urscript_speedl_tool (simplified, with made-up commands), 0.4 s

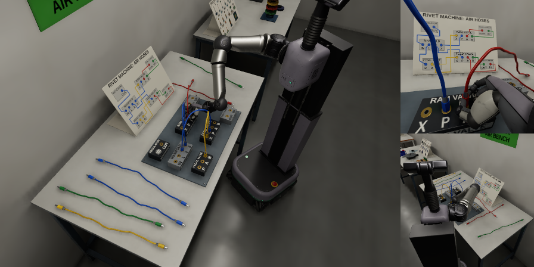R -27 1062 1029, -61 70 -38, -55 -2 84, 2, tips 18 29 90, 16 49 92, 6 38 53, -8 36 46. Base. Camera 1118, 3 76 65, 100 -4 0

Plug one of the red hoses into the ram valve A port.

speedl(in_tool([-0.001, -0.002, 0.002, -0.02, 0.01, 0.01]), a=5)
rq_move(255)
set_thumb([0.000, 0.000, 0.000])
set_index([0.000, 0.000, 0.000])
set_middle([0.000, 0.000, 0.000])
set_ring([0.000, 0.000, 0.000])
set_base([0.000, 0.000, 0.000])
